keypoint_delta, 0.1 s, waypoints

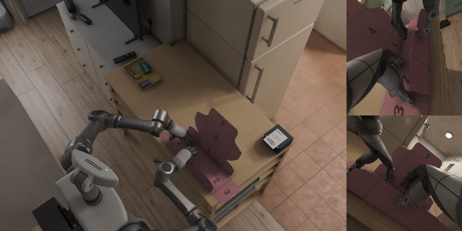R 45 1656 825, 34 88 34, 62 -48 62, 36, tips 14 21 134, 25 73 135, 6 73 135, -11 74 132. L 0 1713 934, 3 100 0, -96 3 28, 104, tips 9 9 133, 25 -112 135, 7 -112 135, -11 -113 131. Base. Camera 2549, -2 84 55, 100 2 0

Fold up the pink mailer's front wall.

R502499494485504483484519480t501503500i500498500m500498499r500496500 L499513501501499497492501497t500498501m502502501 B500500500
